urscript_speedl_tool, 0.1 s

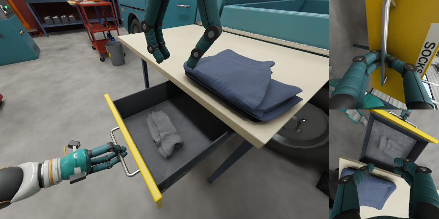R 22 86 223, 0 100 1, -85 -1 52, 43, tips 0 -31 145, 12 30 146, -12 29 147. L -139 366 168, 77 40 50, 34 -92 22, 0, tips 0 4 144, 12 -2 145, -12 -2 145. Base. Head -11 46. Camera 1040, 0 72 70, 100 0 0

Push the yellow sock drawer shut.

speedl(in_tool([0.000, 0.000, 0.000, 0.00, 0.00, 0.00]), a=5) # right
rq_move(167) # right
set_thumb([0.000, 0.000, 0.000]) # right
set_index([0.000, 0.000, 0.000]) # right
set_middle([0.000, 0.000, 0.000]) # right
speedl(in_tool([-0.001, 0.009, 0.024, 0.00, 0.00, 0.00]), a=5) # left
rq_move(255) # left
set_thumb([0.000, 0.000, 0.000]) # left
set_index([0.000, 0.000, 0.000]) # left
set_middle([0.000, 0.000, 0.000]) # left
set_base([0.000, 0.000, 0.00])
set_head([0.00, 0.00])
